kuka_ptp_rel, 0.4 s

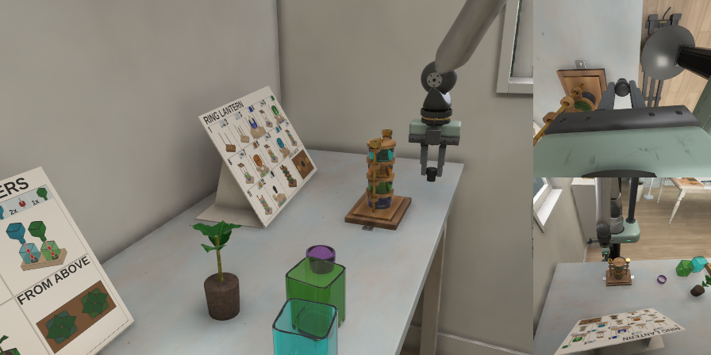R joints 23 14 12 139 -6 28 80, 358 -69 95, 0 0 -100, -100 -5 0, 25. Torso joints 468. Base. Camera 211 1046 489, 45 -83 -34, -89 -46 -6

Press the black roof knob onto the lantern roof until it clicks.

PTP_REL {A1 0.83, A2 -6.97, A3 5.89, A4 -9.44, A5 2.85, A6 16.51, A7 -23.26}
GRIP(0.0)
